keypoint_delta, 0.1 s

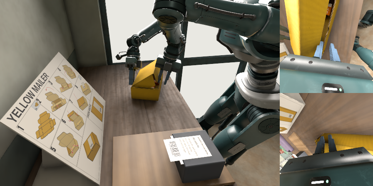R -54 413 761, -9 86 -50, 16 50 85, 13. L 100 398 745, -24 97 5, 95 24 -17, 22. Base. Camera 1296, -1 53 85, 100 3 0

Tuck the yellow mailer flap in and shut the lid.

R501500499503503504501498497 L499512500504501499496498500 B500500500
